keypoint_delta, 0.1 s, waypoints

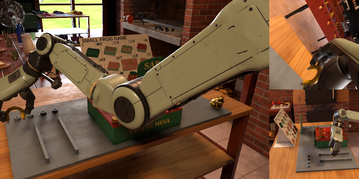R -377 390 691, -19 92 34, -86 0 -50, 52, tips 20 20 149, 31 92 150, 8 90 150, -14 51 67. Base. Camera 522, 1 39 92, 100 -3 0

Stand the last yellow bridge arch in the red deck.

R515479508487499492513499507t500510499i499494499m500495499r500500500 B500500500
